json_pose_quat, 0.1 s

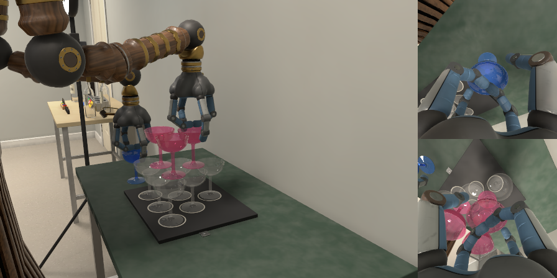R 504 -43 237, 0 0 -100, 0 -100 0, 115, tips 0 -67 179, 8 0 149, 0 67 179, -8 0 148. L 392 233 111, 0 0 -100, -13 99 0, 115, tips 0 67 179, 8 0 148, 0 -68 179, -8 0 149. Base. Camera 78 -973 486, 44 86 -26, 89 -46 -1
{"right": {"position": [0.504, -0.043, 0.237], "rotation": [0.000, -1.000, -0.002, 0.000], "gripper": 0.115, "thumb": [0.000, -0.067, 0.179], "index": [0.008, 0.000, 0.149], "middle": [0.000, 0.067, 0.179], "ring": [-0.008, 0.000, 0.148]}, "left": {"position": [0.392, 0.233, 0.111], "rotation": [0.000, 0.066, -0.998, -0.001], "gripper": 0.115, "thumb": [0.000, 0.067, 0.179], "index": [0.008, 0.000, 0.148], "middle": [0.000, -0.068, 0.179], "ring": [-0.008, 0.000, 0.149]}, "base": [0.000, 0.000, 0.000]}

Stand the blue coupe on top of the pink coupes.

{"right": {"position": [0.504, -0.044, 0.237], "gripper": 0.114, "index": [0.000, 0.000, 0.142], "ring": [-0.002, 0.000, 0.143]}, "left": {"gripper": 0.088, "thumb": [0.000, 0.051, 0.179], "index": [0.002, 0.000, 0.142], "middle": [0.000, -0.056, 0.179], "ring": [0.000, 0.000, 0.142]}}
